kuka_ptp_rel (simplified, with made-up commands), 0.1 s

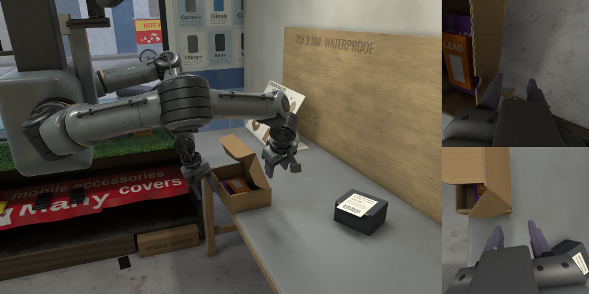R joints 111 36 -123 80 -40 32 42, 633 -171 169, 16 50 -85, 94 17 28, 48. L joints 103 4 -119 107 -63 -13 103, 437 -1 32, 30 1 -95, -95 -3 -30, 48. Torso joints 390. Base. Camera 211 -1048 637, 25 89 -37, 96 -28 -3

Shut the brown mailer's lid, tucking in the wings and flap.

L: PTP_REL {A1 -0.19, A2 0.17, A3 -0.12, A4 -1.55, A5 0.54, A6 0.77, A7 -1.99}
